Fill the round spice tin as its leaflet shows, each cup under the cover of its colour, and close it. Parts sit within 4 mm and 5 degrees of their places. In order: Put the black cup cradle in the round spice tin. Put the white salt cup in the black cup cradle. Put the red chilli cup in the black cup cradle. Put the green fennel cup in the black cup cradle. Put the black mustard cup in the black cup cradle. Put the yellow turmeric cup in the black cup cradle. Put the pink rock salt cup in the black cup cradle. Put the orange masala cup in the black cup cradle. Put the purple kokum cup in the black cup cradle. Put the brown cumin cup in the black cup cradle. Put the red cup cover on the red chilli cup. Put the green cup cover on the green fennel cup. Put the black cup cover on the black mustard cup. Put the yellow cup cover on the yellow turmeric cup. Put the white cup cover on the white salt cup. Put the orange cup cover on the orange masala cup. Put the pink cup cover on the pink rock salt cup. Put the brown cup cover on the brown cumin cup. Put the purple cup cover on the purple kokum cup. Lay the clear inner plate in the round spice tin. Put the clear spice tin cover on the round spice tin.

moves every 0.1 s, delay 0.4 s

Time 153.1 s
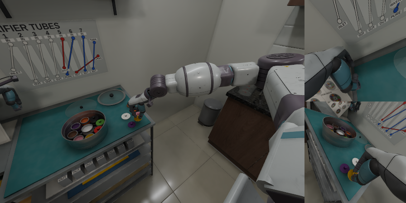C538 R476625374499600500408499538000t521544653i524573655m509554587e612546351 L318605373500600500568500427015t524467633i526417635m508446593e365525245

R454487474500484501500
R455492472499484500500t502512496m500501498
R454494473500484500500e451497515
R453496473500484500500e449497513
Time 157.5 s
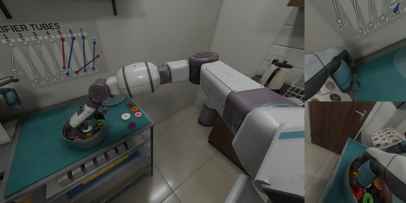C538 R419624340500600499408500461012t521535653i523582655m509553588e552550369 L318606373500600500568500427015t524467633i526417635m508446593e365525245

R535494544500504500500t500504499i500497499m500501501e538499496
R536499547500504500500t499500500i500499500m499501501e539501494
R537502546500504499500t500501500i500499500e535503494
R536499546500505500500t500504499i500497499m500500499e533501493
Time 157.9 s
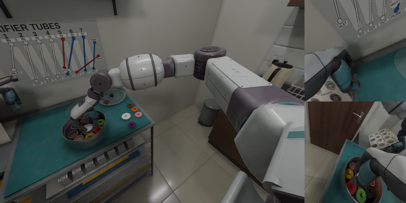C538 R423614346500600500407500463009t522537653i523581655m509554591e558544369 L318605373500600500568500427015t524467633i526417635m508446593e365525245

R536502545500505500500t500499500i500498500m500499500e530502493
R535506544501504500500t500501500i500498500e528504492
R533515540501504499500t501504499i501496499m500500497e522506493
R523526530500504499500t500499500i500500501m500501500e514509495
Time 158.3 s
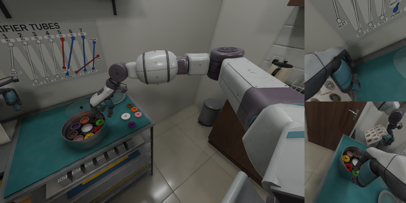C539 R438612364500600500405499468008t521539653i523580655m508555593e574544366 L318605373500600500568500427015t524467633i526417635m508446593e365525245

R513533517500503499500t500501500i500499500e505509498
R505528507t499497501i499503501m500500502
R501517502501501500500t500498501i500501500
R500508499i500501500
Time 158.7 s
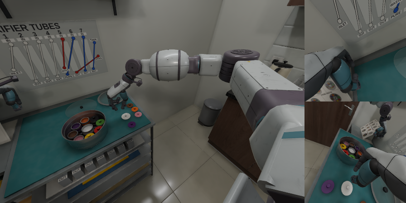C538 R450614379499600500404499473005t521540653i523578654m508554593e585546363 L318606373500600500568500427015t524467633i526417635m508446593e365525245

R500504499
hold
hold
hold
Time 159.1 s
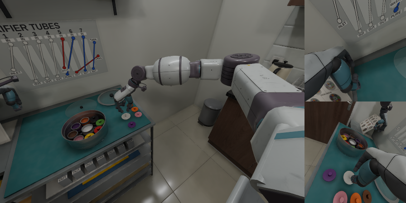C539 R456626386500600500403500477006t521540653i523578655m508554593e586550362 L318606373500600500568500427015t524467633i526417635m508446593e365525245

R500509500
R501517501
R501519501
R500514501
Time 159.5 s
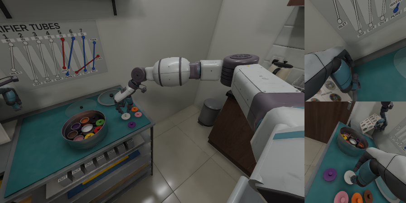C538 R456627386500600500403500477007t521539653i524578655m508554593e586550363 L318606373500600500568500427015t524467633i526417635m508446593e365525245

hold
R500502499
hold
Rt500504500i500498501
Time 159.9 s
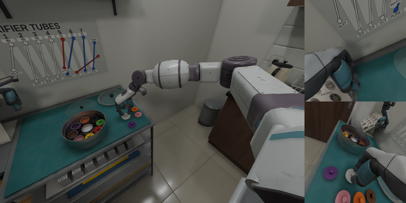C538 R456632386500600500403500477007t521539653i524578655m508554593e586552363 L318606373500600500568500427015t524467633i526417635m508446593e365525245

Rt500506500i500496501
Ri500495500
Rt500505500i501493500
Rt500500499
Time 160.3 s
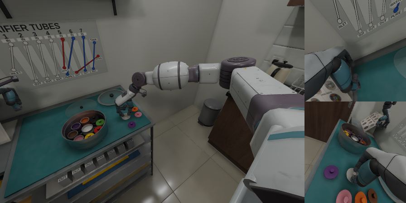C538 R456634386500600500403500477007t521539653i524577655m508554593e585553363 L318606373500600500568500427015t524467633i526417635m508446593e365525245

Rt501505498i501494498m500500499
Rt501510497i502490496m500500496
Rt501514496i502488495
R500494500m500500496
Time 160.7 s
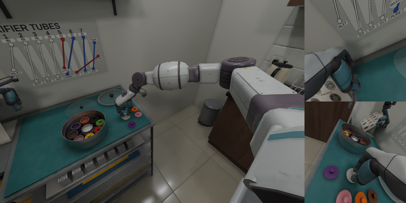C538 R456633386500600500403500477001t521543654i524575656m508554593e586553363 L318606373500600500568500427015t524467633i526417635m508446593e365525245

R499481500m500500496e500490501
R494466497500501500500m500500496e501484501
R487455492500502500500m500500496e497482502
R478456484e490484504
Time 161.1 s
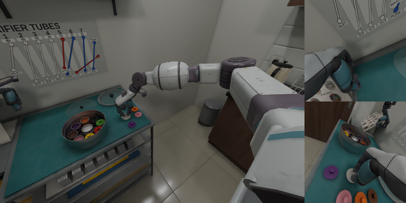C538 R456633386500600500403500477000t521543653i524572655m508554590e586553363 L318606373500600500568500427015t524467633i526417635m508446593e365525245

R468462478500502499500t502512496m500500496e479485507
R460475473e472489508
R455484472500502500500m500500496e466491508
R453493469500502500500e462493508
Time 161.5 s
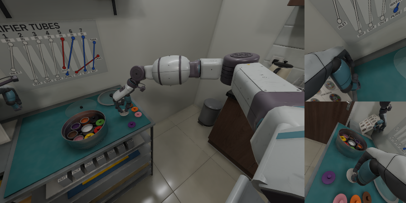C538 R453622385500600500402500479000t521544653i524573655m509555585e585548363 L318606373500600500568500427015t524467633i526417635m508446593e365525245

R453499468500502500500m500501498e460496507
R454502468500502500500e458498506
R453503469500502501500e457497504
R458510472e459501503
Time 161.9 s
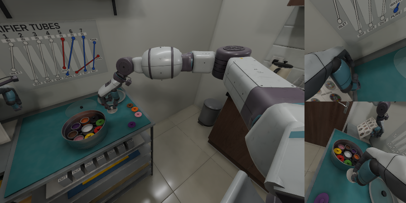C538 R438610375500600500402500481000t521544653i524573655m509555581e575543366 L318606373500600500568500427015t524467633i526417635m508446593e365525245

R465515477500501501500e466504501
R479519485e477507500
R490515494500501501500
R499511499
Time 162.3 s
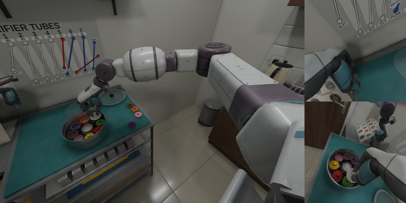C538 R419610362501600500401501484000t521544653i524572655m509556579e557541369 L318606373500600500568500427015t524467633i526417635m508446593e365525245

R501505500
R500501500
R500501500
hold
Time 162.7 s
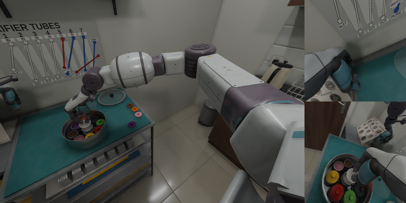C538 R409616355501600500401501485000t521544653i524572655m509556579e547543369 L318606373500600500568500427015t524467633i526417635m508446593e365525245

hold
hold
hold
hold
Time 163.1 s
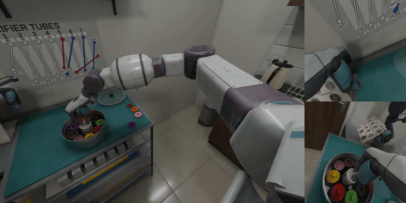C538 R409618355500600500401500485000t521544653i524572655m509556579e546544369 L318605373500600500568500427015t524467633i526417635m508446593e365525245

R500505500500500499500
R500509499500500498500
R500511499
R500510500
R500509500
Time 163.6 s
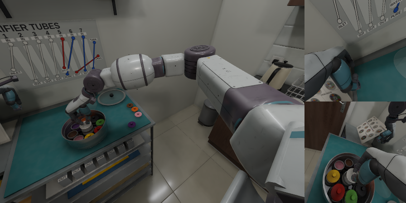C538 R409618355500600500401500485000t521544653i524572655m509556579e546544369 L318606373500600500568500427015t524467633i526417635m508446593e365525245

R500507500
R500504500
hold
hold
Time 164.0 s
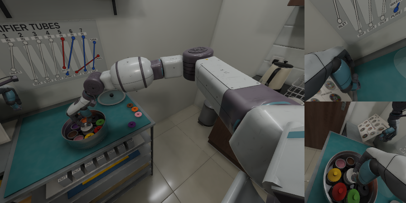C538 R409622355502600500401502485000t521544653i524572655m509556579e545545369 L318606373500600500568500427015t524467633i526417635m508446593e365525245

hold
Rt502506498i501494498
Rt500501500i500499500
Rt500499500i500501500
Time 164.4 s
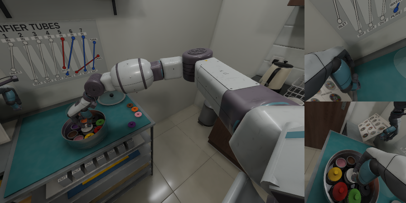C538 R409623355502600500401502485000t521544653i524572655m509556579e545547369 L318606373500600500568500427015t524467633i526417635m508446593e365525245

hold
Rt500499500i500501500
Rt500499500
Rt500495500i499505500m500500501
Rt500494500i499506499m500501504
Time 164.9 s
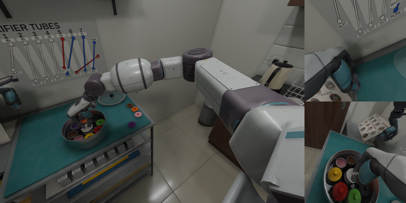C538 R409623355502600500401502485002t521542653i524574655m509556579e545547369 L318606373500600500568500427015t524467633i526417635m508446593e365525245

Rt500496500m500500506
Ri500501500m500499510
R500494500
R500482500m500501504
R506474505m500500503e509485500
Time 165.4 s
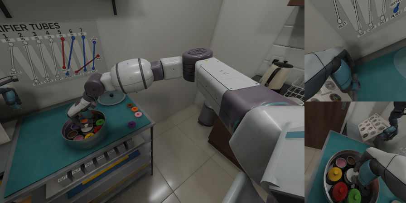C538 R409623355502600500401502485008t521538653i523578655m509556580e545547369 L318606373500600500568500427015t524467633i526417635m508446593e365525245

R517474514500501500500
R529480523500502500500t500501500i500499500m500499503
R537490529500502500500
R541495534e540499498
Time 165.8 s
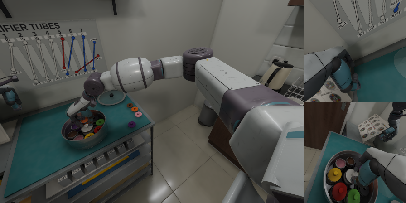C539 R409621355502600500401502485010t521537653i523579655m509555590e546545369 L318606373500600500568500427015t524467633i526417635m508446593e365525245

R542499535500501500500e541500496
R542500534500502500500e538502495
R541500534500502500500e539502493
R542504534500502500500e534503493
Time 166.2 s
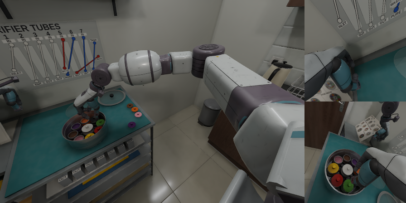C538 R417614362502600500401502487009t521537653i523579655m509554592e557543369 L318607373500600500568500427015t524467633i526417635m508446593e365526246

R542503535e533503492
R542505534500502500500t500501500e532504491
R542507534e529505491
R541510533500502500500e527505491
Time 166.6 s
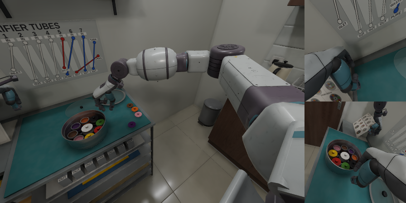C538 R436612377501600500401501490008t521538653i524578655m509554593e573543367 L318606373500600500568500427015t524467633i526417635m508446593e365525245

R540514533e523506492
R533519528500502500500i500499500e516507494
R523524519e509509496
R512523510e504507498
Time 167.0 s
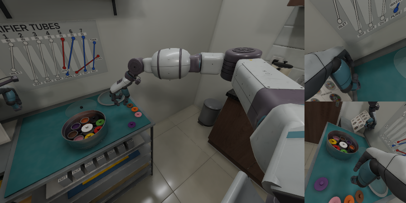C538 R454615391500600500400500492008t521538653i524578655m509554593e587545363 L318606373500600500568500427015t524467633i526417635m508446593e365525245

R505518504
R500509501
R499504499
hold
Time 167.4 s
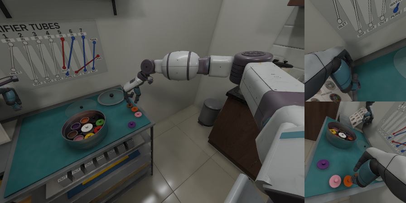C538 R467621402500600500400500494007t521538653i524578655m509554593e594547360 L318606373500600500568500427015t524467633i526417635m508446593e365525245

hold
hold
hold
R500509500
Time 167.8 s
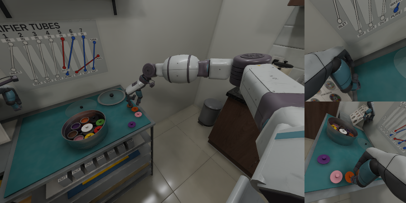C538 R469626403500600500400500494007t521538653i524577655m509554593e594549360 L318606373500600500568500427015t524467633i526417635m508446593e365525245

R500517500
R500520500
R499513501
R500507501
R500502500
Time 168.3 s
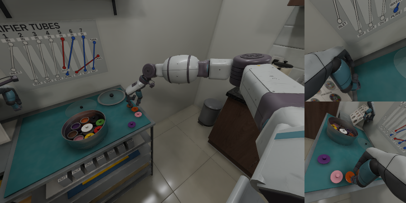C538 R469627403500600500400500494007t521538653i524577655m509554593e594549360 L318606373500600500568500427015t524467633i526417635m508446593e365525245

hold
Rt500501500i500498500
Rt500504500i500495500
hold
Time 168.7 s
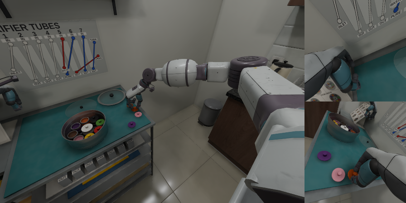C538 R468633403500600500400500494007t521538653i524577655m509554593e593551360 L318606373500600500568500427015t524467633i526417635m508446593e365525245

Rt500504500i501495500
Rt500504500i500499500
Rt501503499i501496499m500500499
Rt501507498i502491497m500500496
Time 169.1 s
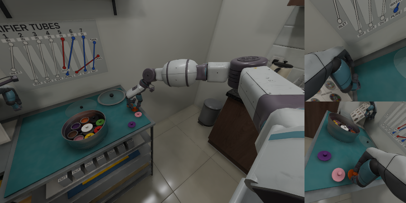C538 R468633403500600500400500494006t521539653i524576655m509554593e593551360 L318606373500600500568500427015t524467633i526417635m508446593e365525245

Rt501510497i502487496
R500499500t501510497m500500496
R499489500t501511496m500500496
R496476498500498500500m500500496e499491501
R487464493500497500500t501511497m500500496e494487503
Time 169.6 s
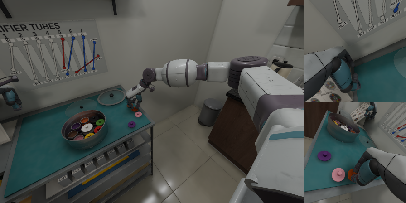C538 R468633403500600500400500494001t522542653i524573655m509554591e593551360 L318606373500600500568500427015t524467633i526417635m508446593e365525245

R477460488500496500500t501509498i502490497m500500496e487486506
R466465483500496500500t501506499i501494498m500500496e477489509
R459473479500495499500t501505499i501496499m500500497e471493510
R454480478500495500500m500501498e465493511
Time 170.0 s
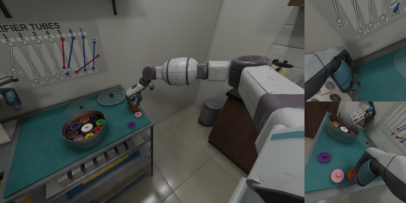C539 R468629402500600500400500493000t521543653i524572655m509555586e593550360 L318606373500600500568500427015t524467633i526417635m508446593e365525245

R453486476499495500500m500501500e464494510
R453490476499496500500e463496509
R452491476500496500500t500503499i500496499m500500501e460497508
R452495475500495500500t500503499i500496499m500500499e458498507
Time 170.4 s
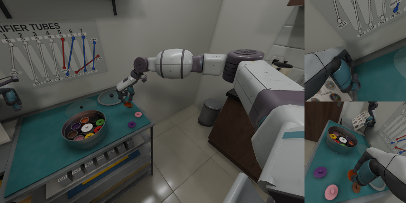C538 R455615397500600501401500487001t521542653i524572655m509555581e586546363 L318606373500600500568500427015t524467633i526417635m508446593e365525245

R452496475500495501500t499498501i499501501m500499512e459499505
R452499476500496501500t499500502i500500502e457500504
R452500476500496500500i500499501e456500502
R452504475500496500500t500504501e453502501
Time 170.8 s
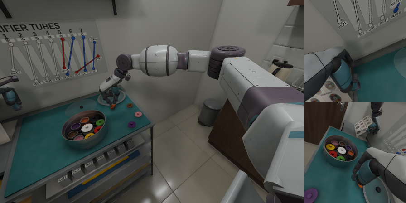C538 R436610387501600500402500481000t522547652i525567654m509556581e570544367 L318606373500600500568500427015t524467633i526417635m508446593e365525245

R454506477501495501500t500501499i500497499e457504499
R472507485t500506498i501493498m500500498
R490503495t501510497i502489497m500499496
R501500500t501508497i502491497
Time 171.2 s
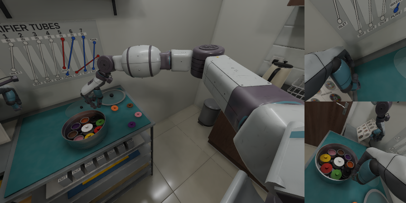C538 R416609377501600499403500475000t521547653i525567656m509554593e551543369 L318606373500600500568500427015t524467633i526417635m508446593e365525245

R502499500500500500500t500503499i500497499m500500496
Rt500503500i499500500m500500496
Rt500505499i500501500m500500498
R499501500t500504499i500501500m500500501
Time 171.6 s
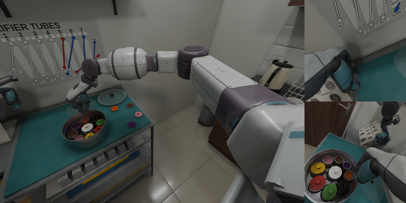C538 R404611371500600500404500470000t521549653i525564655m509554591e540544369 L318606373500600500568500427015t524467633i526417635m508446593e365525245

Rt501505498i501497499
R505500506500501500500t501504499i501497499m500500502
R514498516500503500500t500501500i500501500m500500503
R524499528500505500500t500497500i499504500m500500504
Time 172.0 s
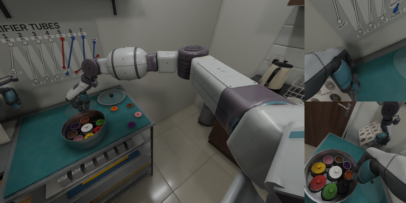C538 R404611371500600500404500470000t521548654i525565655m509554586e539544369 L318605373500600500568500427015t524467633i526417635m508446593e365525245

R532500537500507501500t500494500i499507500m500500504e530500501
R536504542500507501500t500497500i499504500e533500500
R537505544500508500500t500495500i499505500e529501500
R537510543500508499500t500498500e527505499
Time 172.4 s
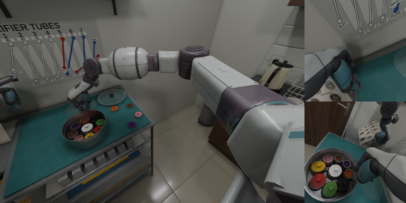C538 R406611373501600500404501472000t521549653i526566655m509554589e542544369 L318605373500600500568500427015t524467633i526417635m508446593e365525245

R535514542500508500500t500496500i499504500e526506498
R530520535500507500500t501498500i500502500e520508498 L499499500
R522527526500506500500t501497500i500503500e513510498
R513528515500505500500
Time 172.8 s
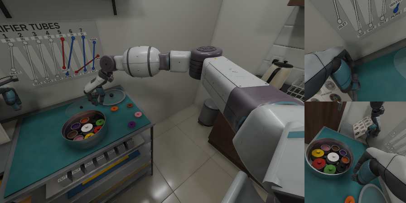C538 R420612389500600500402500482000t521545653i524572655m509554593e554545369 L318605373500600500568500427015t524467633i526417635m508446593e365525245

R504520507t500498500
R500513500
R499505499
hold
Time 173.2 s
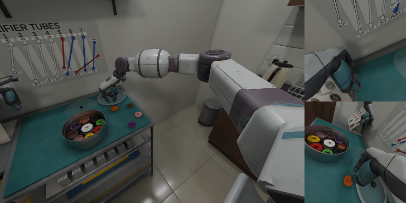C538 R432620403500600500400500492003t521541653i524575655m509554593e562548368 L318605373500600500568500427015t524467633i526417635m508446593e365525245

R500501500
hold
hold
hold
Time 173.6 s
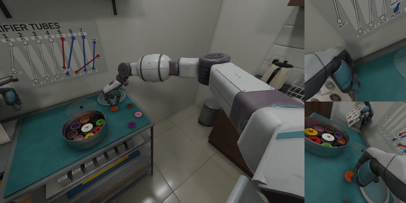C538 R434626405500600500400500494006t521539653i524577655m509554593e563551368 L318606373500600500568500427015t524467633i526417635m508446593e365525245

hold
R499509499
R497517498
R497520498
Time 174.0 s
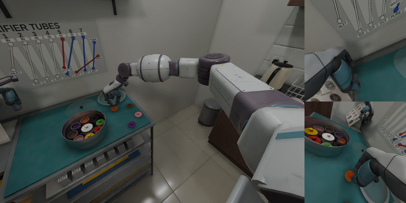C538 R434626405500600500400500494006t521539653i524577655m509554593e563551368 L318606373500600500568500427015t524467633i526417635m508446593e365525245

R498514500
R500508501
hold
hold
Rt500502500i500498500
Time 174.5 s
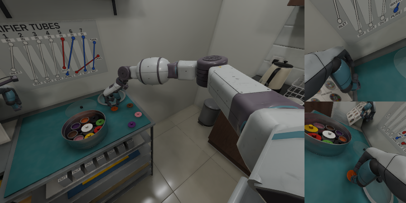C538 R433631405500600500400500494006t521539653i524577655m509554593e561554368 L318605373500600500568500427015t524467633i526417635m508446593e365525245

Rt500505500i500495500
Rt500505500i500494500
Rt500505500i501494500
Rt500502499i500497499
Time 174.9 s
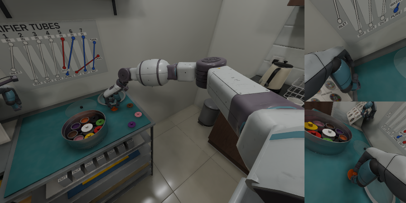C538 R433633405500600500400499494006t521539653i524577655m509554593e561555368 L318605373500600500568500427015t524467633i526417635m508446593e365525245

Rt500506498i501493497m500500497
Rt501510497i502489496m500499496
Rt501511496i502488496
Rt501512496m500500496
Rm500500496
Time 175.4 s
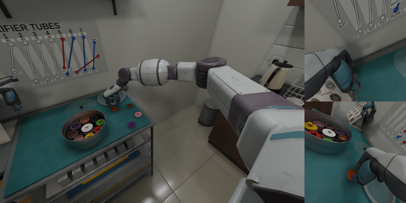C538 R433633405499600500400499494001t521542653i524573656m509554593e561555368 L318606373500600500568500427015t524467633i526417635m508446593e365525245

Rt501511497m500500496
Rm500500496
hold
R500498500m500500496
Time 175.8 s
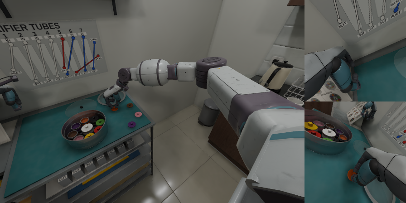C538 R433633405500600500400500494000t521543653i524572655m509554588e561555368 L318606373500600500568500427015t524467633i526417635m508446593e365525245

R500487499500499500500e501491501
R498473498500497500500m500501497e501486501
R494459494500496500500e498482502
R489454487500495500500e495482502
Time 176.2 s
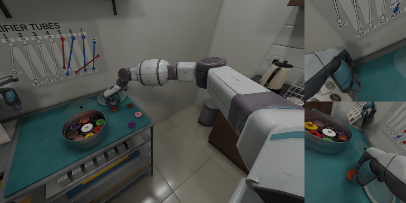C538 R433633405500600500400500494000t521543653i524572655m509554583e561555368 L318606373500600500568500427015t524467633i526417635m508446593e365525245

R480457477500494500500t502511497m500501498e489483502
R473466469500493500500e482486502
R467479463500493499500e475490502
R464489460499494500500e474494501
